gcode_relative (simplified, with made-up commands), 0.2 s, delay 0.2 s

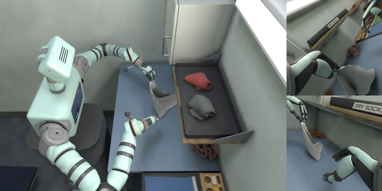R 471 -34 173, -7 45 -89, 93 35 10, 53, tips 13 7 105, 18 72 105, 4 72 105. L 493 234 224, 37 -21 -91, -78 46 -42, 0, tips 12 -31 105, 18 -44 106, 3 -42 106. Base. Camera 464 -589 1072, -2 63 -77, 100 0 -2

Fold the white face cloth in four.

T1 G91 G1 X-3.0 Y-5.5 Z4.2 A3.3 B2.1 C-0.9 S52.7
T2 G91 G1 X-12.4 Y-11.4 Z22.9 A-0.3 B0.0 C1.0 S0.0
